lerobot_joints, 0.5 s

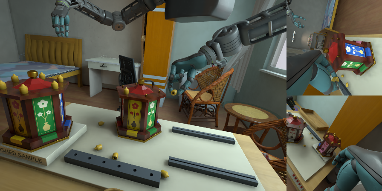R joints 35 49 -22 87 82 -80 -46, 571 -338 1145, 0 0 -100, 50 87 0, 63, tips 15 8 124, 23 86 125, 6 86 126, -10 40 66. L joints -6 83 -49 133 -16 -24 24, 348 261 996, 55 19 -81, -34 94 0, 3, tips 15 -34 124, 16 -62 125, 7 -44 64, -10 -42 56. Torso joints 552. Base. Camera 727 579 1143, -57 -75 -34, -81 58 8
{"right_j1.pos": 35.5, "right_j2.pos": 49.0, "right_j3.pos": -22.3, "right_j4.pos": 86.7, "right_j5.pos": 82.0, "right_j6.pos": -80.2, "right_j7.pos": -46.3, "right_grip.pos": 66, "right_thumb_x.pos": 15.2, "right_thumb_y.pos": 8.0, "right_thumb_z.pos": 124.1, "right_index_x.pos": 23.4, "right_index_y.pos": 85.6, "right_index_z.pos": 125.5, "right_middle_x.pos": 6.0, "right_middle_y.pos": 86.2, "right_middle_z.pos": 125.5, "right_ring_x.pos": -9.9, "right_ring_y.pos": 39.9, "right_ring_z.pos": 65.9, "left_j1.pos": -5.7, "left_j2.pos": 83.0, "left_j3.pos": -48.7, "left_j4.pos": 133.2, "left_j5.pos": -15.7, "left_j6.pos": -24.2, "left_j7.pos": 23.8, "left_grip.pos": 4, "left_thumb_x.pos": 15.0, "left_thumb_y.pos": -34.2, "left_thumb_z.pos": 124.1, "left_index_x.pos": 15.5, "left_index_y.pos": -61.6, "left_index_z.pos": 125.0, "left_middle_x.pos": 6.7, "left_middle_y.pos": -43.6, "left_middle_z.pos": 64.1, "left_ring_x.pos": -10.2, "left_ring_y.pos": -42.1, "left_ring_z.pos": 56.5, "t1.pos": 552.0, "forward.pos": 0.0, "left.pos": 0.0, "turn_left.pos": 0.0}

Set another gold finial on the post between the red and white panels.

{"right_j1.pos": 35.5, "right_j2.pos": 49.0, "right_j3.pos": -22.3, "right_j4.pos": 86.8, "right_j5.pos": 82.0, "right_j6.pos": -80.2, "right_j7.pos": -46.3, "right_grip.pos": 66, "right_thumb_x.pos": 15.2, "right_thumb_y.pos": 8.0, "right_thumb_z.pos": 124.1, "right_index_x.pos": 23.4, "right_index_y.pos": 85.6, "right_index_z.pos": 125.5, "right_middle_x.pos": 6.0, "right_middle_y.pos": 86.2, "right_middle_z.pos": 125.5, "right_ring_x.pos": -9.9, "right_ring_y.pos": 39.9, "right_ring_z.pos": 65.9, "left_j1.pos": 26.0, "left_j2.pos": 66.9, "left_j3.pos": -59.7, "left_j4.pos": 128.5, "left_j5.pos": 42.9, "left_j6.pos": -37.7, "left_j7.pos": -22.0, "left_grip.pos": 0, "left_thumb_x.pos": 16.3, "left_thumb_y.pos": -46.6, "left_thumb_z.pos": 119.9, "left_index_x.pos": 17.4, "left_index_y.pos": -49.4, "left_index_z.pos": 121.0, "left_middle_x.pos": 6.7, "left_middle_y.pos": -44.6, "left_middle_z.pos": 63.2, "left_ring_x.pos": -10.2, "left_ring_y.pos": -43.1, "left_ring_z.pos": 55.6, "t1.pos": 552.0, "forward.pos": 0.0, "left.pos": 0.0, "turn_left.pos": 0.0}
